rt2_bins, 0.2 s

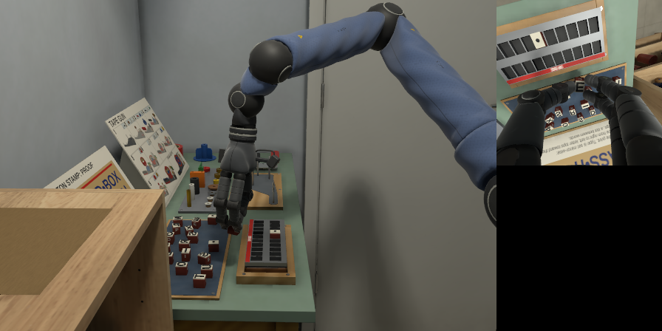R 581 -536 104, 15 9 -99, 64 75 16, 13, tips 0 -17 176, 15 18 178, -15 18 178. Base. Camera 875 383 523, -32 -90 -29, -94 34 -1

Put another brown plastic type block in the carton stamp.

0 103 119 127 129 124 151 255 128 128 128 128 128 128 128 128 128 128 128 128
